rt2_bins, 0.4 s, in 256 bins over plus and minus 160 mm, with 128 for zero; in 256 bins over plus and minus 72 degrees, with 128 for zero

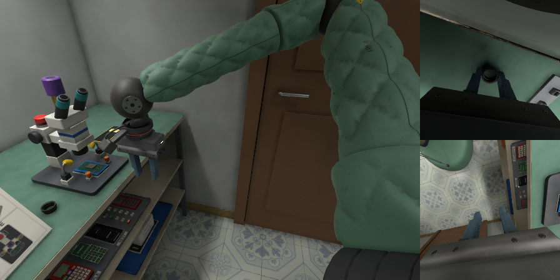R 576 -148 932, 0 1 -100, 77 64 1, 40. L 826 551 835, -1 0 -100, 71 -70 0, 34. Base. Camera 136 -49 1290, 70 -49 -52, -57 -82 1

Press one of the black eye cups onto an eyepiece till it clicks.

0 128 128 128 128 128 128 163 128 128 128 128 128 128 198 128 128 128
